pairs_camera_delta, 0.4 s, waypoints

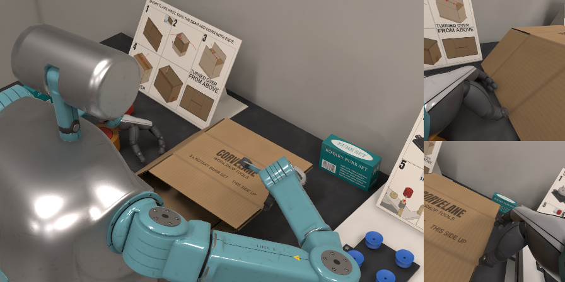R 164 134 1510, -22 59 78, 72 -44 54, 81, tips 11 0 125, 18 97 125, 4 94 125. L -175 38 1803, 36 93 7, -74 33 -59, 53, tips 15 -14 124, 21 -80 125, 6 -83 126. Base. Camera 1984, 0 -77 -64

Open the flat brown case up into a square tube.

R: position x=-59 y=-54 z=+22 rotation rx=+3.8 ry=-3.8 rz=+3.3 grip=-2 thumb thumb_x=+4 thumb_y=+2 thumb_z=+1 index index_x=+3 index_y=-4 index_z=+1 | L: position x=-4 y=+0 z=+2 rotation rx=+1.3 ry=+0.2 rz=-1.9 grip=-1 thumb thumb_x=+0 thumb_y=+0 thumb_z=+0 index index_x=+0 index_y=+1 index_z=+1 middle middle_x=-2 middle_y=+2 middle_z=-1 | base forward=+0 left=+0 turn_left=+0.0
